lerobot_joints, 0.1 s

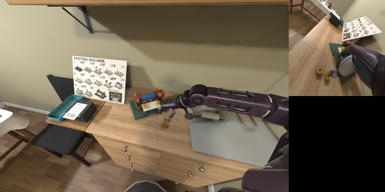R joints 101 73 -109 127 86 -44 1, 415 -173 106, 2 1 -100, 60 80 2, 25, tips 13 13 104, 12 65 106, 5 36 62, -8 34 55, -18 33 50. Torso joints 697. Base. Camera 132 -16 524, 72 -12 -68, -16 -99 0
{"j1.pos": 101.3, "j2.pos": 72.5, "j3.pos": -108.7, "j4.pos": 126.7, "j5.pos": 86.3, "j6.pos": -43.8, "j7.pos": 1.4, "grip.pos": 31, "thumb_x.pos": 12.7, "thumb_y.pos": 13.4, "thumb_z.pos": 104.3, "index_x.pos": 12.5, "index_y.pos": 65.0, "index_z.pos": 105.6, "middle_x.pos": 5.4, "middle_y.pos": 36.2, "middle_z.pos": 62.3, "ring_x.pos": -8.4, "ring_y.pos": 33.9, "ring_z.pos": 55.3, "little_x.pos": -18.3, "little_y.pos": 33.2, "little_z.pos": 49.9, "t1.pos": 696.7, "forward.pos": 0.0, "left.pos": 0.0, "turn_left.pos": 0.0}

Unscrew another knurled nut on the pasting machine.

{"j1.pos": 104.1, "j2.pos": 70.6, "j3.pos": -107.0, "j4.pos": 123.9, "j5.pos": 87.9, "j6.pos": -46.7, "j7.pos": 5.7, "grip.pos": 28, "thumb_x.pos": 12.5, "thumb_y.pos": 13.5, "thumb_z.pos": 104.3, "index_x.pos": 12.5, "index_y.pos": 64.1, "index_z.pos": 105.6, "middle_x.pos": 5.4, "middle_y.pos": 36.2, "middle_z.pos": 62.4, "ring_x.pos": -8.5, "ring_y.pos": 33.8, "ring_z.pos": 55.2, "little_x.pos": -18.0, "little_y.pos": 33.3, "little_z.pos": 49.2, "t1.pos": 696.5, "forward.pos": -0.1, "left.pos": 0.1, "turn_left.pos": 0.0}
